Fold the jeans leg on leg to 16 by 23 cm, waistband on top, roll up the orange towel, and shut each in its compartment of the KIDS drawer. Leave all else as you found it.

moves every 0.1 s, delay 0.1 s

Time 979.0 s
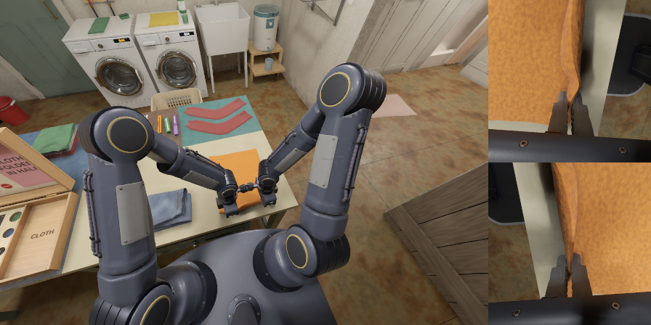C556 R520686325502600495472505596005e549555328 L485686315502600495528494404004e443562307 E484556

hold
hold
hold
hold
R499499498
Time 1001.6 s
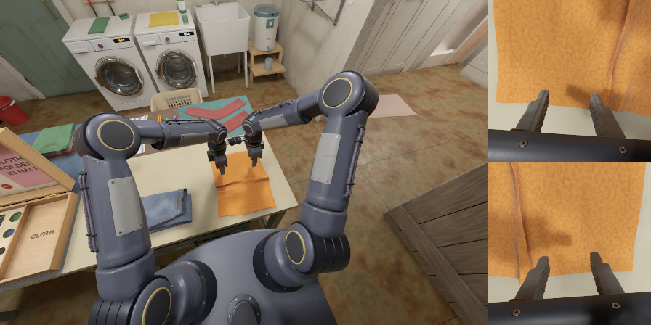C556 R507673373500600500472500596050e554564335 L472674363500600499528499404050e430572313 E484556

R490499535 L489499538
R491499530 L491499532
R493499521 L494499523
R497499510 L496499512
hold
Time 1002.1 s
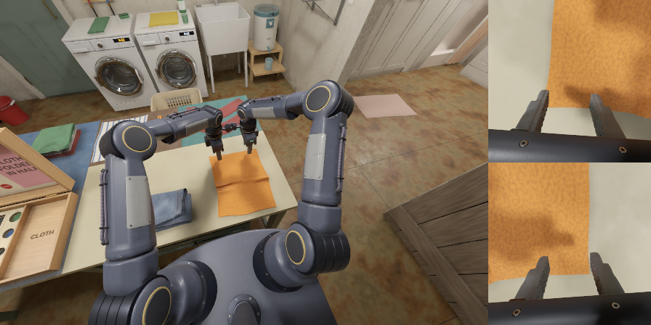C556 R503673390500600500472500596050e549573342 L468673381500600499528499404050e433583319 E484556

R500499499
hold
L500500499
R499503499 L500504499500501500500
R499508499499501500500 L500508500500502500500
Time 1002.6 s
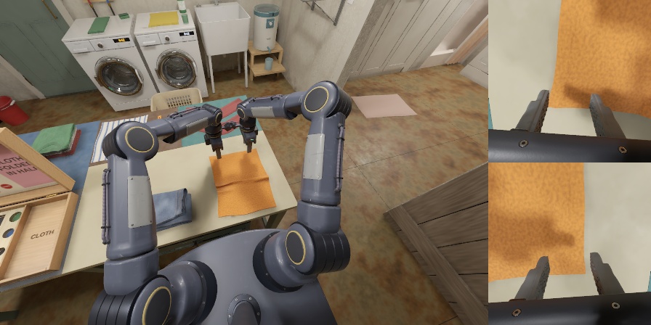C556 R503674391500600500472500596050e549574342 L467674382499600500528500404050e433583319 E484556

R500514500498501500500 L499514500499503499500
R500518500498501499500 L499518500498504499500
R499520499498501499500 L499519500498504499500
R499519499 L499519500499504499500
R500515499499501500500 L499516500499504499500
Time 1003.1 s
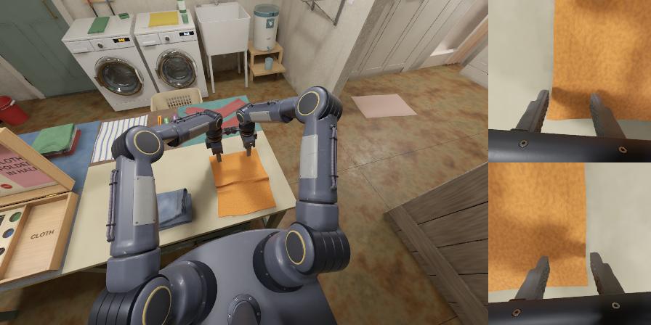C556 R502683392501600497474503596050e547579346 L467682383501600497521497402050e433589321 E484556

R500510499 L500510500499503500500
R500505499499500500500 L500505500
hold
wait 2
R500500499 L500500499
R500501499 L500501498
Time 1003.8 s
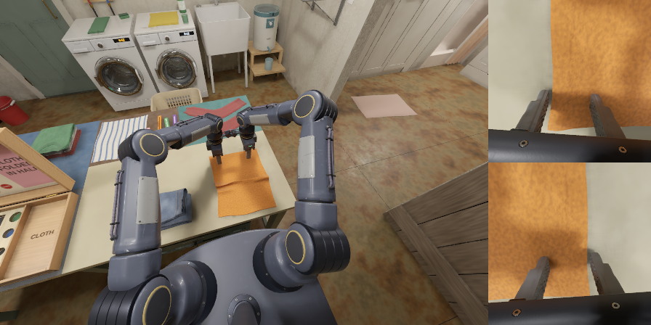C556 R502687392501600495474505596050e546583347 L467687383501600496518496402050e434594323 E484556

R500502499 L500502498
R500502499 L500503499
R500502499 L500503499
R500503499 L500503499
R500503498 L500503499
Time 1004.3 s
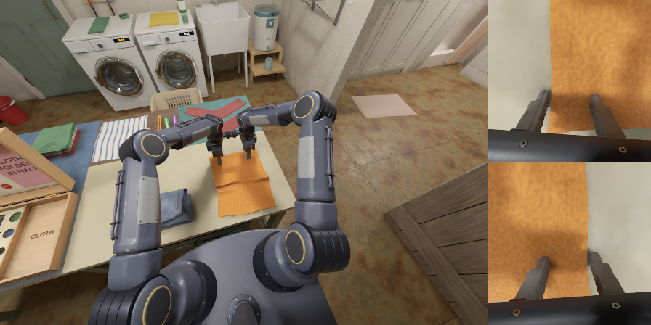C556 R502688392501600495474505596050e546583348 L467688383501600496518496402050e434594323 E484556

R500503498
hold
hold
R500502499
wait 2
R500502498500500500497 L500503499501500500497
L500502498501500500496
L500502498501500500508
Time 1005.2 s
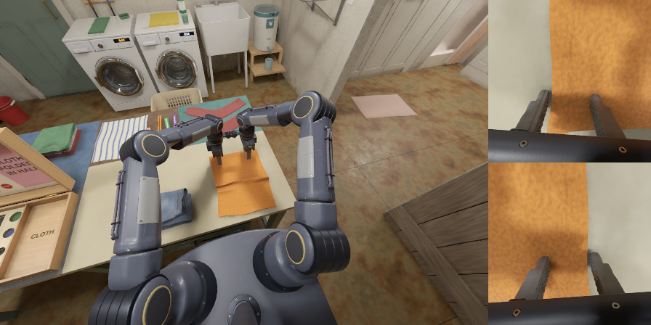C556 R502688392501600495474505596050e546584348 L467688384501600496518495402050e434595324 E484556

R500502498501500500496 L500503498500500500508
R500502498501500500508 L500502499500500500497
R500502499500500500497
R500502499500500500500
hold
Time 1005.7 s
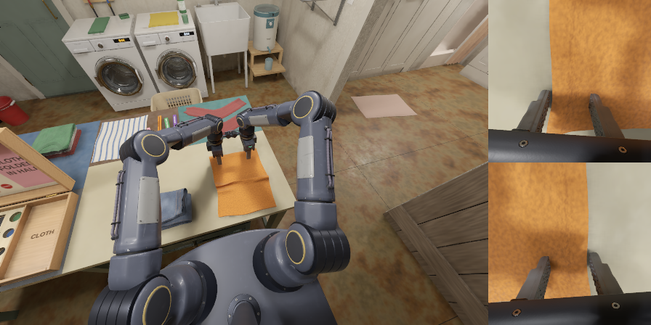C556 R502688392501600495474505596048e546584348 L467688383501600495518495402044e434595324 E484556

L499503499501500500497
R500502499501500500497
L499502499501500500497
R500503499501500500497
R500502499 L499503500500500500497
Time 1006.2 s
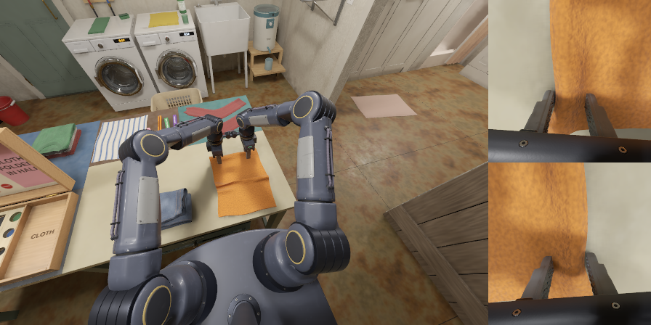C556 R502688392502600495474505596038e545584348 L467688383501600496518495402038e434594324 E484556

R500502499500500500497
L500502499501500500497
R500502500501500500497
L500503499501500501497
R500502499501500501497
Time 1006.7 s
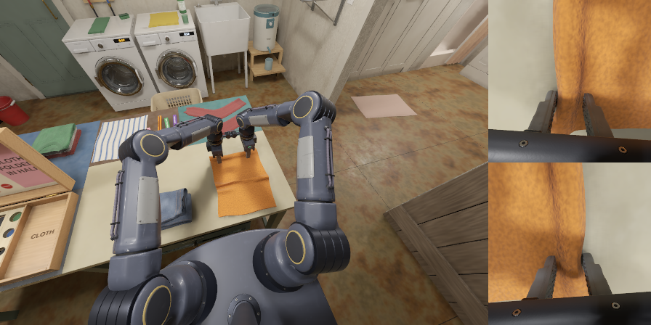C556 R503688392502600495474505596032e545584348 L467688383501600496518495402030e434594324 E484556

L499502499500500500497
R500502499500500500497
L499503500501500500497
R499502500501500500497
L500502499500500500497
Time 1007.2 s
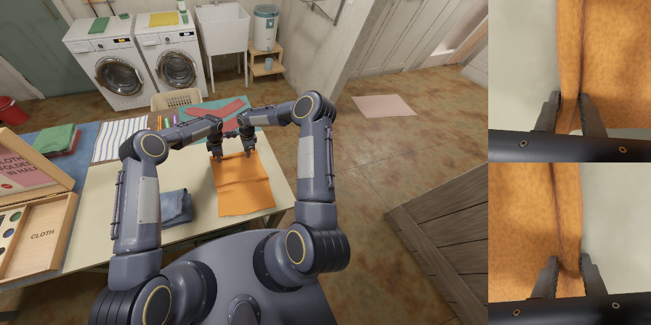C556 R502688392501600495474505596024e546584348 L467688383501600496518496402024e434594324 E484556

R500502499501500500497 L500502499500500500500
R500502499 L500503499501500500497
R500502499500500500497
L499502499500500500497
R500502500500500500497 L499502499500500500500
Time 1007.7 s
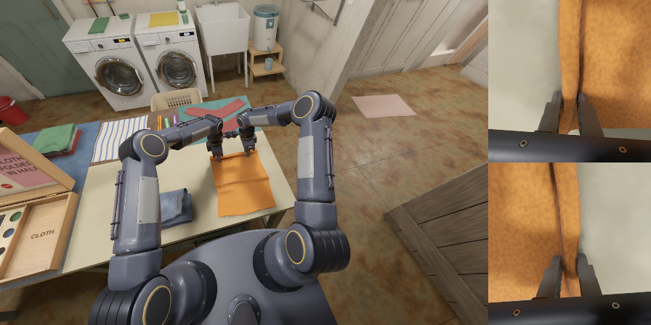C556 R502688392502600495474505596019e545583348 L467688383501600496518496402016e434594324 E484556

L499503500501500500497
R500503499501500500497
R500502499 L500502499500500500497
R500502499500500500497
L500503499
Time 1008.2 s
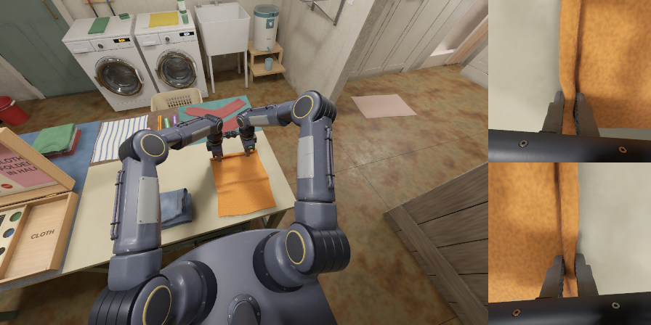C556 R502688392502600495474505596012e545583348 L467688383501600496518495402013e434594324 E484556

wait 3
R500502498 L500502498
hold
R500502498501500500497 L500503497
R500502498
R500502497
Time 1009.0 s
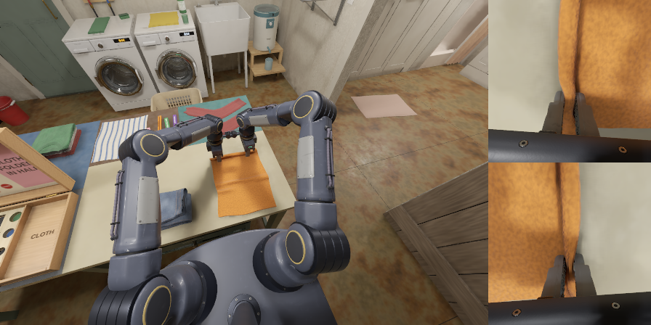C556 R503688391502600495474505597011e546583348 L467688383501600496518496402013e434594323 E484556

R500502498500500500497 L500503496
R500502497
L500502496
hold
R500503497 L500503497
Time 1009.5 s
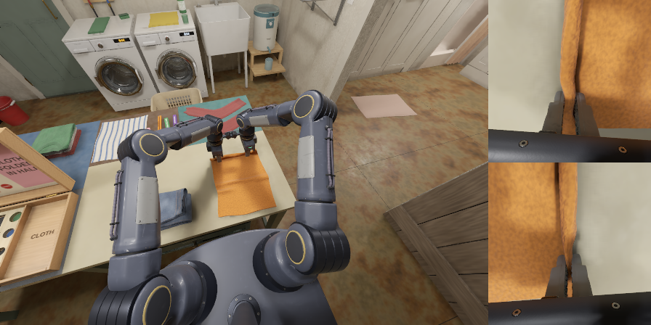C556 R503688391502600496474505597005e546583348 L467688383501600496518496402013e434593323 E484556

R501502497500500500508 L500503497
hold
R501503497 L500502496
hold
R501502496 L500503496
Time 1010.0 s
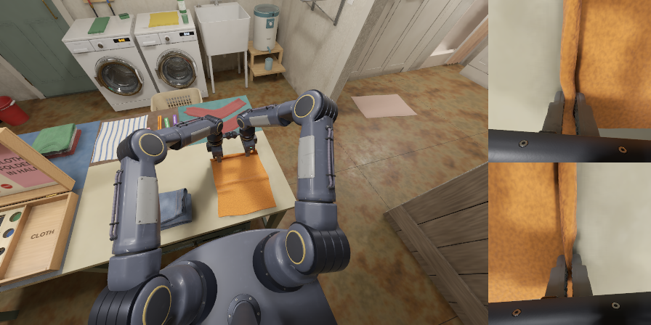C556 R503688391501600496474504597006e546582348 L467688382501600496518496402013e434593323 E484556

hold
R501503496500500500508 L500502496
hold
L501503497
R501502497 L501503497
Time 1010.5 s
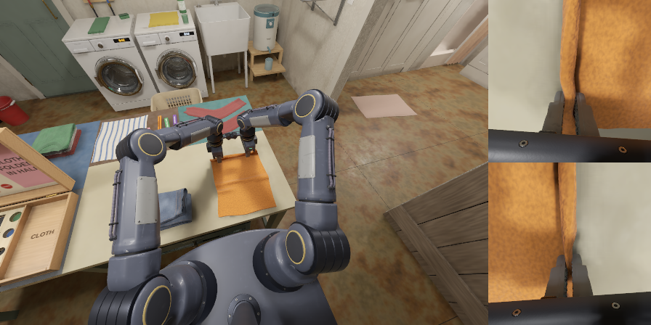C556 R503688390501600496474504597006e546582347 L468688382501600496518496402013e433593323 E484556

hold
hold
hold
R500502497499500500490 L500502497500500500494
L500502497500500500494
L500502498500500500494
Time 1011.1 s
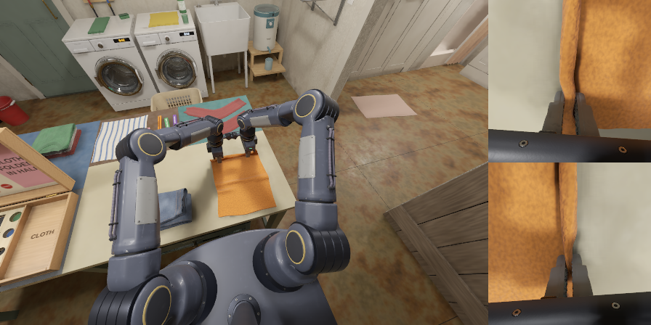C556 R503688389501600495474505597006e546582347 L468688381501600496518496402011e433592323 E484556

hold
hold
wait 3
R500494499501499500500 L500494498501498500500
R500485500502499500500 L500485497502496501500
R500472501504498501500 L501472496503494501500
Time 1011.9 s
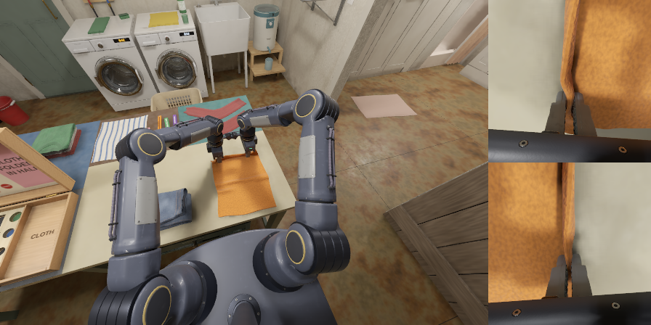C556 R503687389501600496474505596005e547581347 L468687381501600496519496402008e433592322 E484556

R499463502504498501500 L500464497504493501500
R498459504505499501500 L499460500505495501500
R497461506505500501500 L498461503505498502500
R497461508505500502500 L497461507504499502500
R497460510505500502500 L496460510504500501500
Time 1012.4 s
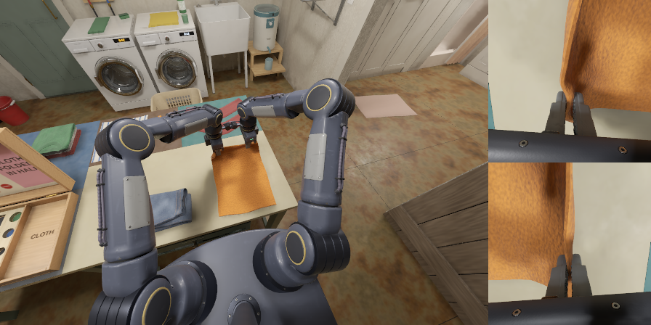C556 R502669391499600503472497596005e549570340 L468669381499600504528504404008e433578317 E484556

R496461511505500502500 L496461511505500501500
R496461512505500501500 L496461512505500502500
R496462513506500501500 L496462513505500502500
R495461513506500501500 L495461514505500501500
R496461513506500502500 L495461513506500501500
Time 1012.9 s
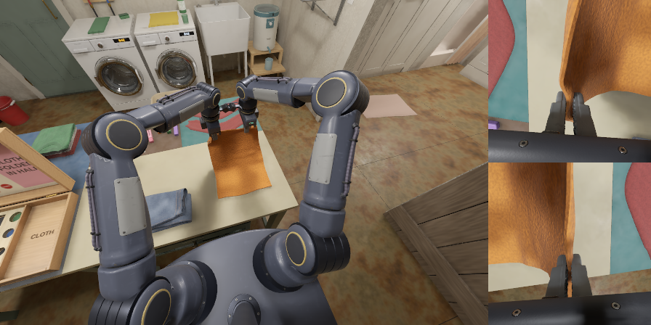C556 R501651397497599511472488595005e550563334 L466651387496599511528512405008e434571312 E484556

R496462513506500502500 L495463513506500502500
R496462513506500502500 L496463513506500502500
R495463513507500502500 L495462513506500502500
R495463514507500502500 L495462514507500502500
R495461514507500502500 L495462514507500502500
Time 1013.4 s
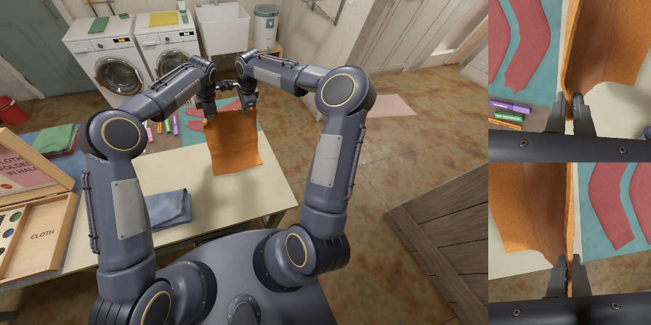C556 R498628406493597523473476593005e550558330 L464628396493597523527524407008e437566310 E484556

R495463514507500502500 L495464514507500502500
R495462516508500502500 L495462516507500502500
R495463516508500501500 L495463515507500502500
R495463516507500502500 L495464515507500502500
R495470513506500502500 L496470513506500502500
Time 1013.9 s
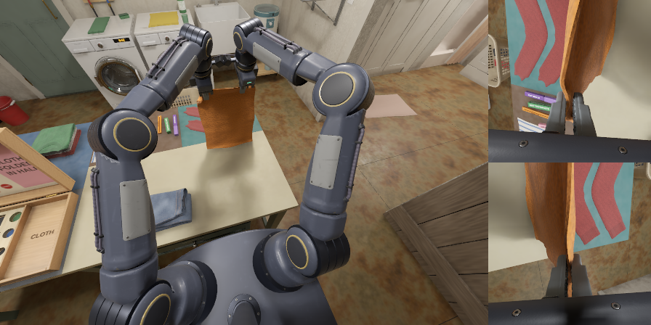C556 R496608414490593535474464589004e547556329 L461608404490593535526536411008e442566310 E484556

R497479509504500501500 L497479509504500501500
R498489504503500500500 L498489504
R499495500 L498496500
hold
hold
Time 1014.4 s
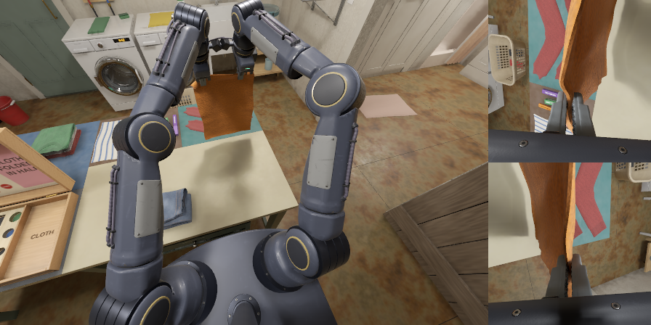C556 R494599419488591540474458587004e544557330 L460599409489591540525542413007e449571313 E484556

hold
hold
hold
L499499497
hold
